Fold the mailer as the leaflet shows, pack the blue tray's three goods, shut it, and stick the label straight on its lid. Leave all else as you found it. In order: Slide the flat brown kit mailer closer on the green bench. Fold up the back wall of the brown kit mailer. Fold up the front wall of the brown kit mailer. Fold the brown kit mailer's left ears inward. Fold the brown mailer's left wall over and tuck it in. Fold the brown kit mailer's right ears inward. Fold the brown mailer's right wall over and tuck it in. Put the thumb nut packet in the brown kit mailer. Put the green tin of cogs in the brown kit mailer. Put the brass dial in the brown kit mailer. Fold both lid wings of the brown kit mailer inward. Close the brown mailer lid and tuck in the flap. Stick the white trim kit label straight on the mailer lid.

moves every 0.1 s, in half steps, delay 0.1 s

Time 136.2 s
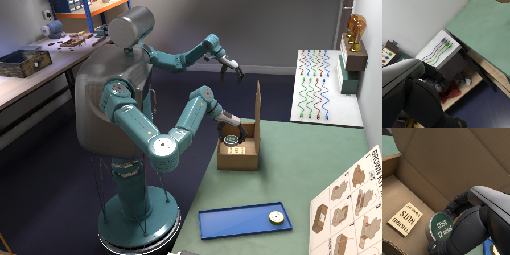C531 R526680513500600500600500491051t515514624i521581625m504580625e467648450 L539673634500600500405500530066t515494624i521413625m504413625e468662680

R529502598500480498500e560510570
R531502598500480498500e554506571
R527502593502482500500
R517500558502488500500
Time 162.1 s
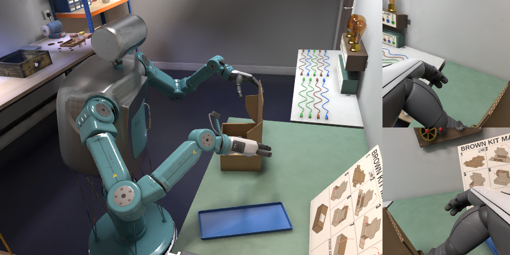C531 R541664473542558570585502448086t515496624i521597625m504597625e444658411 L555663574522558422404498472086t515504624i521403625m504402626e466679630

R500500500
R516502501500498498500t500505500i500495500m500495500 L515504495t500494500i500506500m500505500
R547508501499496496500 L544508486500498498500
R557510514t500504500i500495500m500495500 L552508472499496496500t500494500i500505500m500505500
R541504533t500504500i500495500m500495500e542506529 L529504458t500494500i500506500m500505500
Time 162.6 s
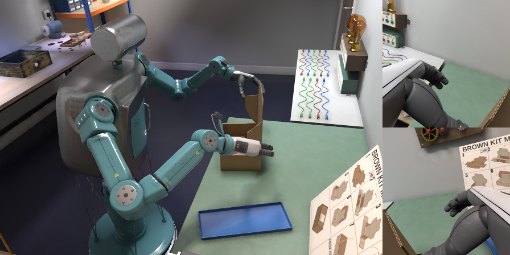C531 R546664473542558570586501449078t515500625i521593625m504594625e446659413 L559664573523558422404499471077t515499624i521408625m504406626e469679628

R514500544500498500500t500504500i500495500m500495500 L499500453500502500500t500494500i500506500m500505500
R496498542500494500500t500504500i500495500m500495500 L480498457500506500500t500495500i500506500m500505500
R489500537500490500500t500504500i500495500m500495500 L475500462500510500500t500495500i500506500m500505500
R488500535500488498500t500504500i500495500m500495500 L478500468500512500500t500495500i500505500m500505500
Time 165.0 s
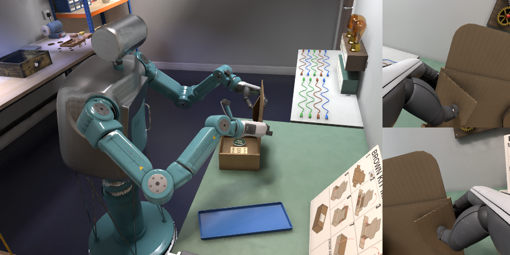C531 R552665502532558575592500461001t515541620i518556622m505559622e463663429 L557665543513558419401499483019t514469623i521436625m504434625e477681612

Rt504523489i501478489m500491497 Lt501495499i500504499m500504499
Rt504526487i499476489m500489496 Lt502495499i500504499m500504499
Rt504528486i498476488m501488495 L500500498t502495499i500504499
Lt502494499i500504499m500503499
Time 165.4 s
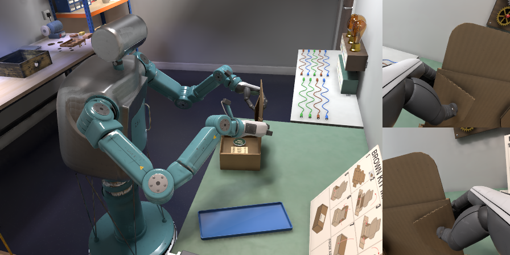C531 R552665502532558575592500461001t515540621i521554623m504558623e463663429 L557665542513557419401500483013t514466622i521439624m504437624e477681611

Lt502493498i500504499m500504499
Lt502493498i500505499m500504499
Lt501493498i499505498m500504499
Rt502523490i498481491m499490495 Lt501492498i499506498m500504499
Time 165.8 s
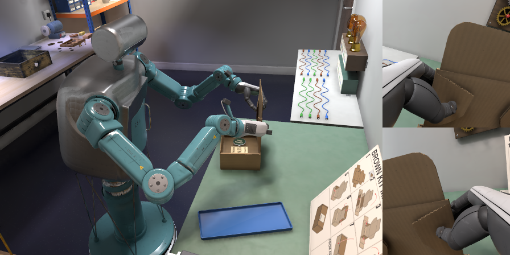C531 R552665502532558575592500461001t515540621i521554624m505557624e463663429 L557665542513557419401500483006t515462622i521443624m504439624e477681611

Rt501518493i498484493m499492496 Lt501491497m500505499
Lt502490497i500507498
Lt502489496i500508497m501506498
Lt502487496i500509497m501506498
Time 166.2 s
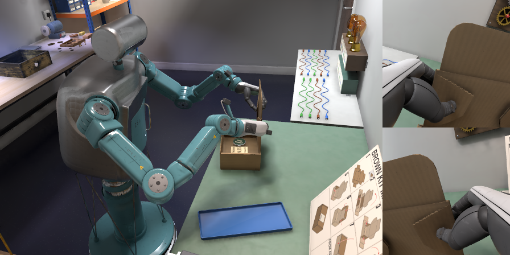C531 R552664502532557575592500461001t513539622i517554624m504557624e463663429 L557665542513557419401500483005t514461622i521443623m504440624e477681611

Rt504523490i503480491m501490495 Lt503486495i500509497m500507498
Rt505527487i503478489m501489494 Lt503485495i499510497
Rt505530484i502476487m501488493 Lt503484494i499512496m500509497
Ri500477487 Lt503482493i499512495
Rt504531484i499475487m500486492 Lt503481492i499514494m501510496
Rm499485492 Lt503480492
Lt504479491i500515494m501511495
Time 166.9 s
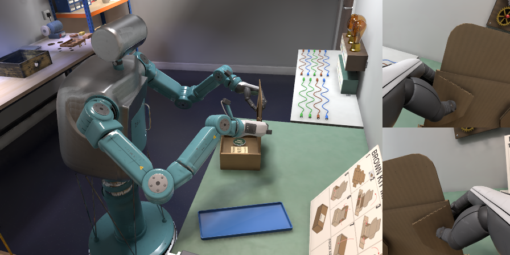C531 R552665502532558575592500461000t514539622i521553624m506556623e463663429 L557665542513557419401500483004t514461622i520444624m504441625e477681611

Lt504478490
Lt504477490i499515493
Lt504476489i497515493m500511495
Lt504475488i498516492
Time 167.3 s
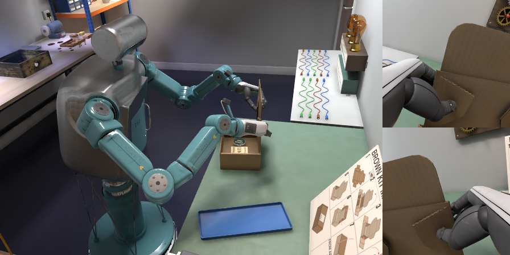C531 R552664502532557575592500462000t513538622i521552624m501556623e463663429 L557665542513557419401500483003t514461623i521445624m505441625e477681611

hold
Lt505473487i500518491m501512494
hold
Lt505472486i499519491m500513494
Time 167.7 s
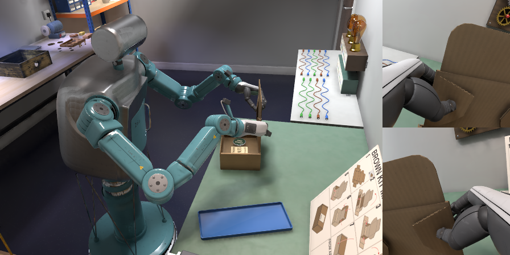C531 R552664502532557576592500462000t513538622i521552624m501556623e463663429 L557664542513557419401500484003t513461622i518445624m505442625e477681611

Rt504525489i499483491m504488493 L500502500500500500500t505478491i502516493m500510496
R502504498t501509497i500494497m502496498 L503502504t502492497i501505498m500503498
R501504496t500499500i501500500m499500500 L503502506t500501500i499500500m501500500
R500502492t500499500i501501500m498501500e496492491 L501502508t500501500i499499500m500499500
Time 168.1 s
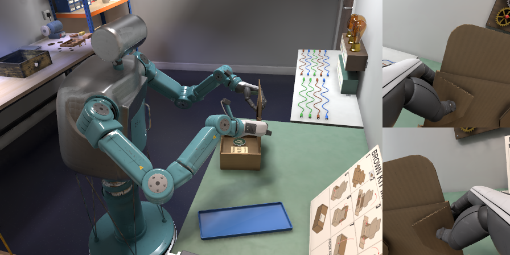C531 R552664502531557576592500462002t513538623i521553625m503556624e463663429 L557664542513557419401500484004t513462623i519444624m504441625e477681611

R498502490t499499500i500501500m499502500 L500502510t500501500i499498500m500498500
R496500491500500500500t499499500i500502500m499502500 L498500511t500501500i500498500m500497500
R496502491t500496500i500507500m499505500 L498500511t501505500i500494500m500494500
R496502491t501489500i500516500m500512500 L498500511t502513500i501486500m500488499
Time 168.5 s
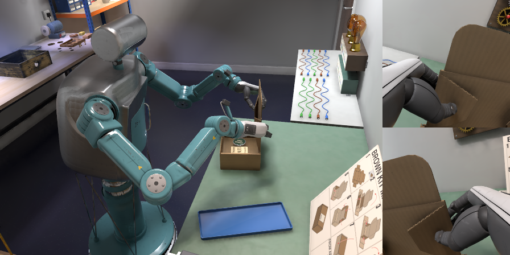C531 R552665500531557576592500462010t513533623i521556625m500560624e462662427 L557665544513557419401500484012t513466623i518440625m504437625e477681612

R496500491t502482500i500523499m503517500 L498500511t502521500i502479500m500483499
R496500489t503476500i500520500m503520500 L498500513t503527500i503479500m500482500
R497500486t503475499i500514500m503515501 L500500512t503524499i502488501m500489501
R497500484t502480499m501507501 L501500514t502517498i501496500
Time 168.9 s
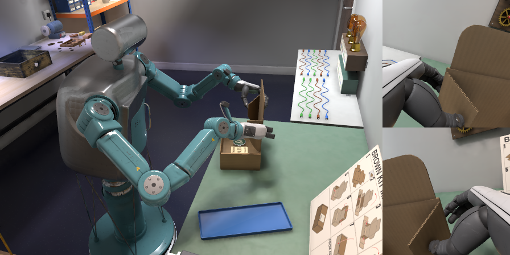C531 R551665498531558575592500461054t515511624i521580625m503580625e461662426 L556665547513557419401500484058t515491624i521417625m504418625e476681614

R497498484t500497500 L501500518t502509498m500499500
R499498482t499507501m501500500 L504500520t500499501
R500500480t499509501 L506500519t499491502
R504502477 L508500519t498488502
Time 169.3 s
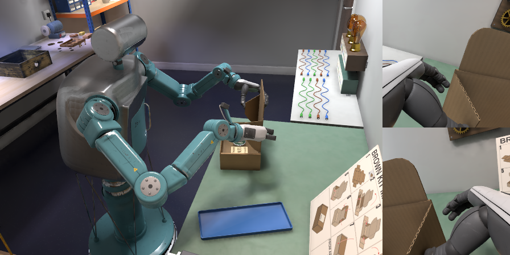C531 R550665494532557576592500462064t515505624i521584625m504584625e459661423 L557665550513557419401500484071t517502623i521416625m504416625e475680616

R506502477t500503500 L508500521
R503500475 L509500525
R499500472500502500500 L507500529500498500500
R496500468500504500500 L504500530500496500500
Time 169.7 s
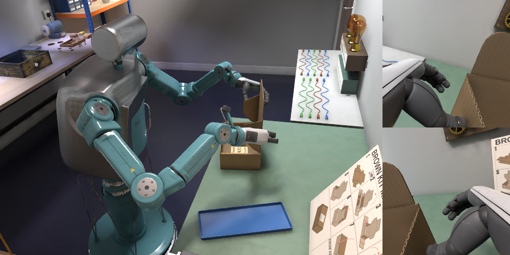C531 R551665489532557576592500461060t515509624i521585625m504584625e457660421 L559665555513557419401500484060t515491624i521416625m504416625e475679619

R496500468500504500500 L504500530500496500500
R498500470 L504500530500496500500
R499500472500502500500 L504500530
R499500482 L504500520
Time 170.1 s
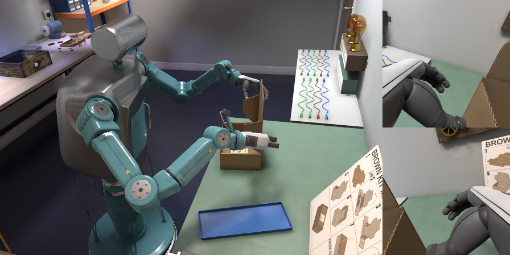C531 R550665482533557575591500459060t515509624i521585625m504584625e454659418 L560665562516557419402500481060t515491624i521416625m504416625e473679622

hold
L500500500
hold
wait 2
R500458492495500497500t500503500i500497500m500497500 L503500507497502515500
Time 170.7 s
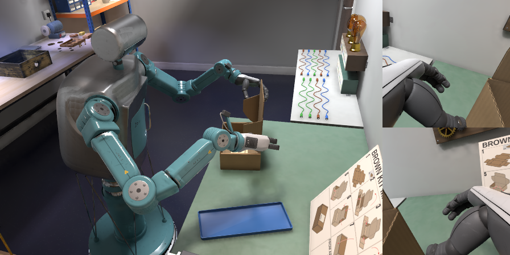C531 R550665481534557575591500459060t515509624i521585625m504584625e453659417 L560665563516557420402500481060t515491624i521416625m504416625e473678623

R498414488488498492500t500509500i500491500m500492500e514456485 L505502515494506532500
R496398503483496487500t500512500i500487500m500488500e525448491 L507506513493508538500
R496406523479494484500t500511500i500488500m500488500 L505518505493508538500
R498410545476492482500t500504500i500498500m500499500 L504528497493506538500
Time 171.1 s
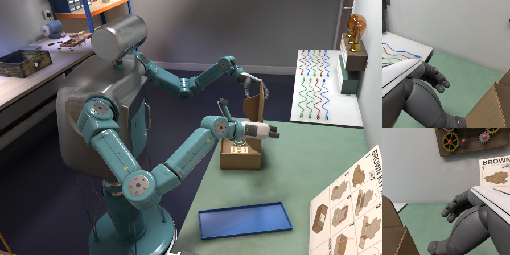C531 R550651480536561571591492460045t515516624i521576625m504577625e455652415 L560665565503556417403481484060t515491624i521416625m504416625e477674624

R499412559474492480500t501516497i499491498m500495498 L502536491495506538500
R499418569474492480500t500501500i500498500m500498500 L501540486495508538500
R499428573474494480500t500502500i500498500m500498500 L501540486493508538500
R506452586476494482500t501514497i500490498m500493499 L501542486493506538500
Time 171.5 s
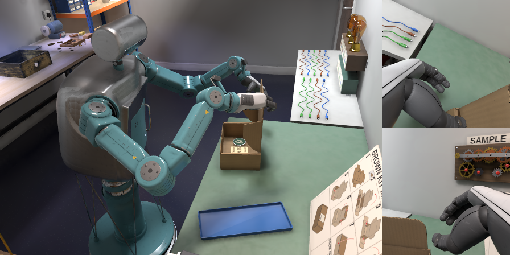C531 R550633491541568561591473469025t516529623i521567624m505570624e466644421 L560672564483550415412454491060t515491624i521416625m504416625e483671620

R510474600479494484500t500503500i500499500m500499500e553474565 L501542486493506538500
R514484605479494484500t499495501i500504501e550476572 L502542487495508538500
R516486605481494483500e547478575 L500538488494508534500
R519494602481494485500e541482580 L500524492496504521500
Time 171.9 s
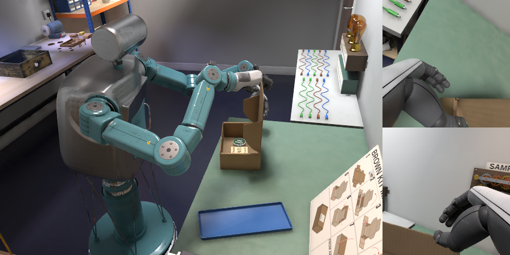C531 R552625511547572551588457479021t516531623i521566625m504568625e478638435 L559681561466538414428431498060t515491624i521416625m504416625e489666614

R520504598483494487500m500501500e533488577 L499510496500500508500
R516518574488496490500e519500559 L500500500
R511532547493498493500e509514535
R506524521
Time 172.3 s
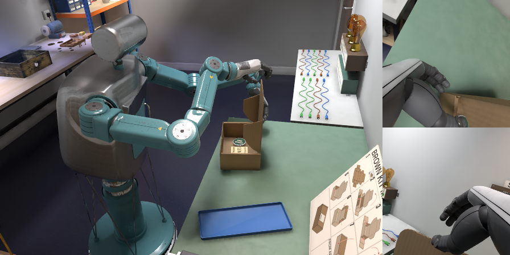C531 R556626530552573544584447488029t515525624i521569625m504569625e485635450 L559684560461533414435424501060t515491624i521416625m504416625e491665611

hold
hold
hold
hold
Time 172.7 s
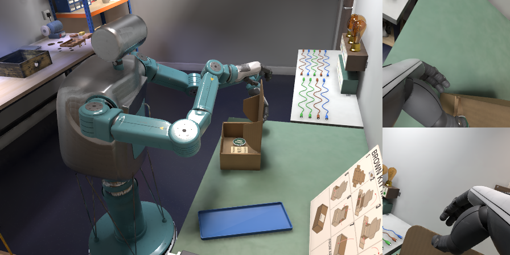C531 R557629533553573543583446489029t515525624i521569625m504569625e485637452 L559684560461533414435424501060t515491624i521416625m504416625e491665611

R500518500t500504500i500496500m500496500
R500534500
R500538498t500504500i500496500m500496500
R500532498t500504500i500496500m500496500
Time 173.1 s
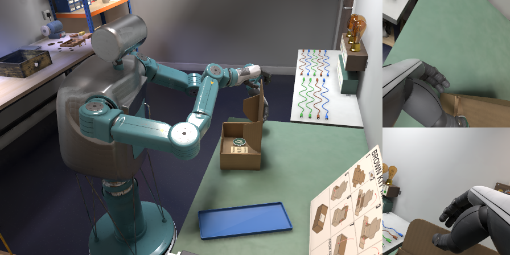C531 R557634533553573543584446489022t515528624i521566625m504566625e485639452 L559684560461533414435424501060t515491624i521416625m504416625e491665611

R500520500i500496500m500496500
R500512500t500503500i500495500m500496500
R500506500t500503500i500495500m500496500
Rt500504500i500495500m500496500
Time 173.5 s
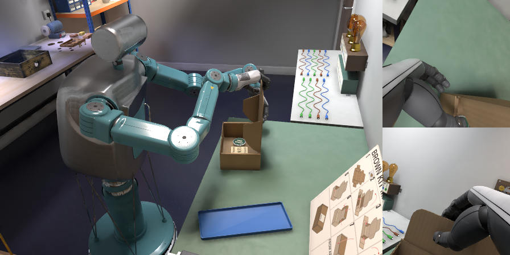C531 R557638533553573543583446489014t515532624i521561625m505561625e484642451 L559684560461533414435424501060t515491624i521416625m504416625e491665611

Ri500495500m500496500
Rt500504500i500495500m500495500
Rt500504500i500495500m500495500
Rt500499500i500500499m500495500
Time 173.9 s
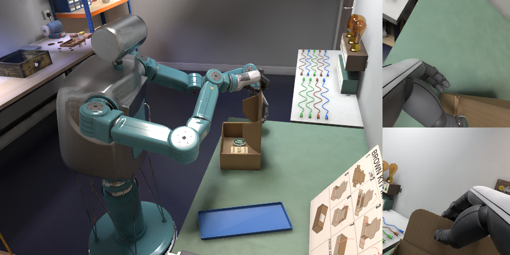C531 R557638533553573543583446489005t515535624i521556626m505556625e484642451 L559684560461533414435424501060t515491624i521416625m504416625e491665611

Rt500501500i500497499m499500500
R500502500500500498500t501517494i499488495m500497497
R492502501500500490500t503531486i498479491m500492495
R484502503499500482500t505540477i498473485m501489493e494514491
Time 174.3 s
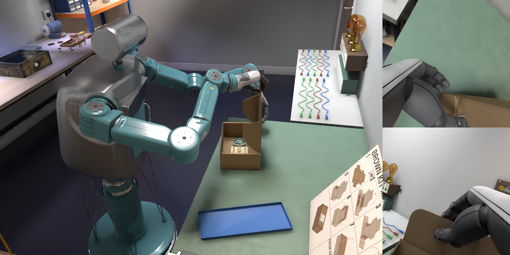C531 R557638533554573543583445489001t515537624i521554625m504552623e484643451 L559684560461533414435424501060t515491624i521416625m504416625e491665611

R480502504498500478500t505538478m501491495
R480504504496500476500t505537479
R478506502497500472500m500491495
R476508502495500464500i498473486
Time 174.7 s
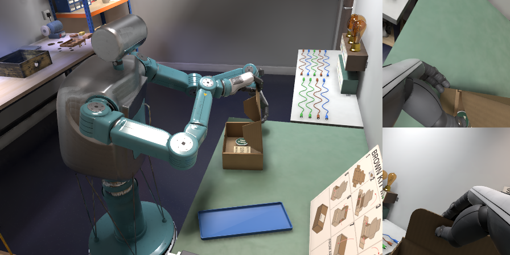C531 R553638533567562541571430490000t516540623i521553625m506550623e481648449 L559684560461533414435424501060t515491624i521416625m504416625e491665611

R476510502495500462500
R476512504495500462500e480538493
R478514504497500460500e480538493
R478514504497500460500
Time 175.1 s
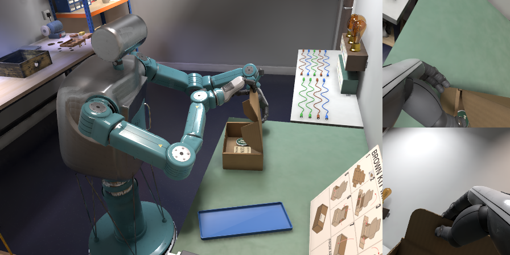C531 R548640534581544539550414493000t516539623i521553625m506550623e477657448 L559683560461533414435424501060t515491624i521416625m504416625e491665611

R480518502495500460500
R480518502495500460500
R482520503495500460500
R482522503495500460500e482526503
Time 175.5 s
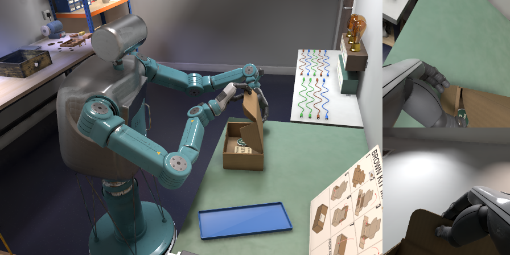C531 R544643534590522537525403497000t516539623i521553625m506550623e473665448 L559684560461533414435424501060t515491624i521416625m504416625e491665611

R484522503497500460500e489520504
R488524502497500460500
R490526502495500460500
R490526502495500462500
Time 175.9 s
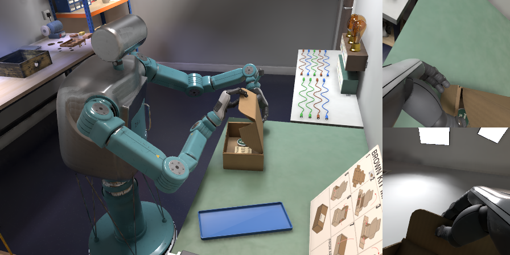C531 R541646535593500537500400500000t516540623i521553625m506550623e471669448 L559684559461533414435424501060t515491624i521416625m504416625e491665611

R490526502496498470500
R488526502496498480500
R482528501t504535480m499489494
R476530502
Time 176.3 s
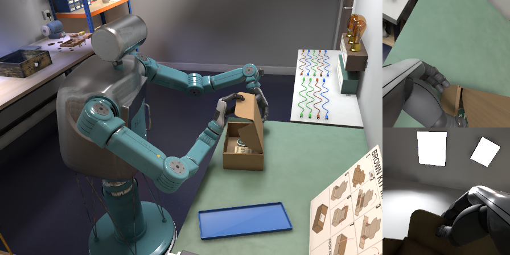C531 R538651535591484538481402503000t516540623i521553625m506551623e471670451 L559684560461533414435424501060t515491624i521416625m504416625e491665611

R470530504
R468530504
R466530502
R466528502i498476486m497488493
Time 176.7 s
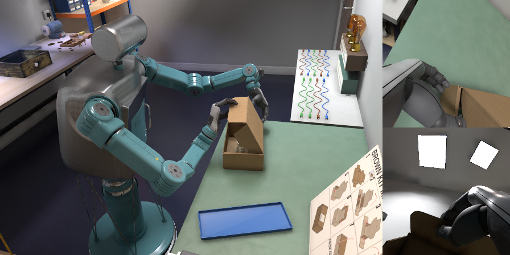C531 R531656537591484538481402503000t516540623i521551625m508551623e468674451 L559684560461533414435424501060t515491624i521416625m504416625e491665611

R470526502
R472524501
R472524501t506536480i498477487m500489495
R476524500e492508501
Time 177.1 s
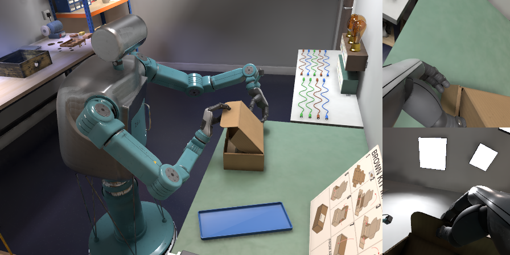C531 R524661538591484539481402503000t514539623i520551625m503551623e464677451 L559684560461533414435424501060t515491624i521416625m504416625e491665611

R486516499t507536479m503491495
hold
hold
Rm499489493
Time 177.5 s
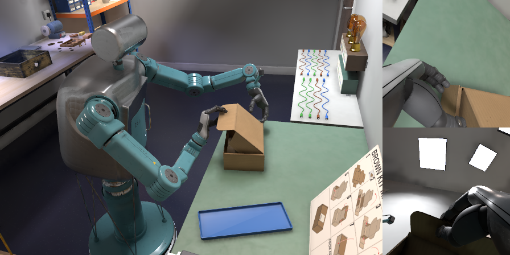C531 R521664538591484538481402503000t515539623i521551625m506551623e463679451 L559684560461533414435424501060t515491624i521416625m504416625e491665611

hold
R499506504500502502500t502520492i499488495m498494497 L511500482500502500500
R496516513501506506500t499500500i499500500m499500500 L529500448500506500500
R495520515502506510500t500499500i499501500m499501500 L530500431500508500500
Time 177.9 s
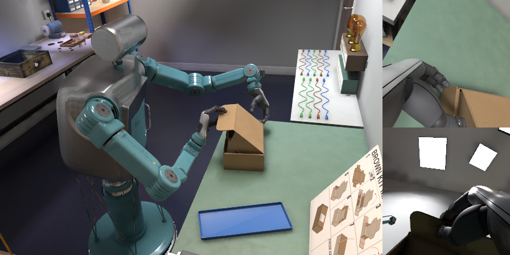C531 R521665538592485537482402503000t516539624i523551625m507551623e463679451 L561684557460533414435424501060t515491624i521416625m504416625e492664610

R496514509503504516500t500499500i499502500m500502500 L513500439
R497506505504502520500t500499500i500502500m500502500 L498500458502500498500
R496504503502500524500t500498500i500502500m500502500 L491500475501500496500
R498502500505500528500t500492500i500511500m500509501 L492502489
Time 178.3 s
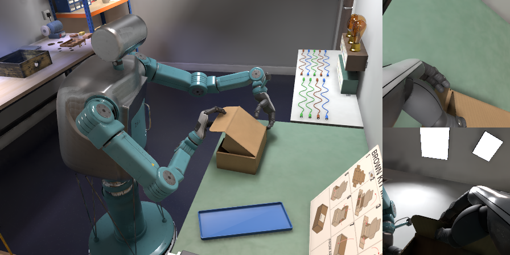C531 R520668540594495534494400501003t515537624i521554625m507555624e460682453 L563683546458534416434425503061t515491624i521416625m504415625e496660601

R496502499506500531500t500487500i500518499m499517501 L493502497500502498500
R498508498506500531500t500488500i500517499m498518500 L494500499500502498500
R500518500504500532500i500508500m498516499 L496502499500502498500
R502524502504500532500m497510500e492504500 L498502500i500501501
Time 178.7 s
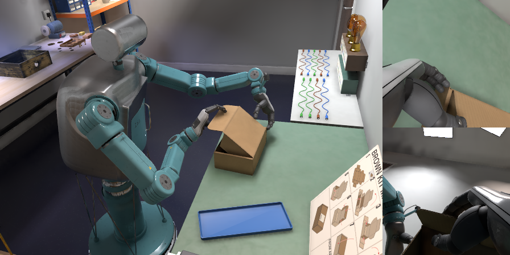C531 R520670540593515534517401497034t515524624i521572624m506574624e457684452 L562683545458535416432426503061t516491624i521415625m504415625e495662601

R502520500506500529500i500498501m496505500 L498502500
R504518499505500528500m499495501 L498500500502502498500
R506522499505500526500i499496500m501491501 L496502499501502496500i499502500
R508522499504500524500m501490501 L496502499501502496500
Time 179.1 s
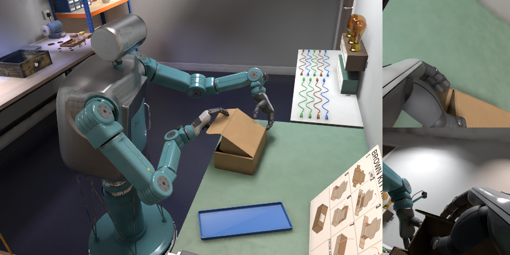C531 R520675540587533536537407494038t515522624i522572626m503579625e455685452 L562684545458536417431428504061t515491624i522415626m504416625e495662602

R512518498504500522500i500499500m500492500 L496502499501502496500
R512516498501500518500i500501500m500494499 L496500499501504496500
R513514495501500514500m500497500
R513510495501500508500 L498502498500502498500i499504500
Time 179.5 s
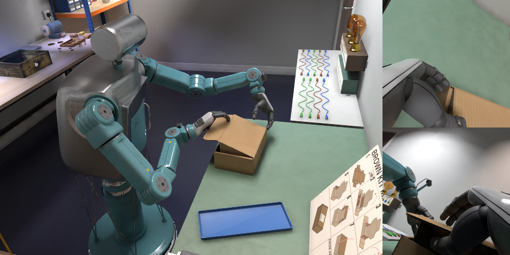C531 R521679540582544537550414492033t515522624i521571626m504569625e454686452 L561684545458538418429430504061t515491624i521414626m504416625e494663602

Rm500499501
R504502501500500502500
Rt500501501m500499500
hold
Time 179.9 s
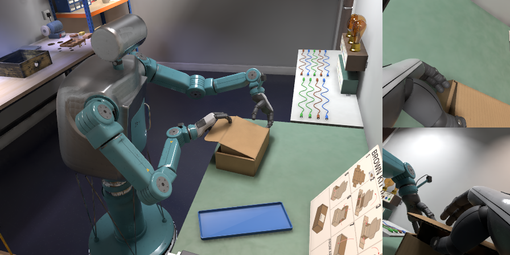C531 R522680539581546537552415491034t515522624i521571625m504570626e454686452 L561684545458538418428431504060t515491624i520416626m504416625e493664603

Rm500500499 L500500502
R500502502 L499500504 B500501498
R499502504500498500500t500501500m500499500 L497500507500498500500 B500503496
R497502507500496500500t500501499 L496500511500496500500i501500500 B501504493
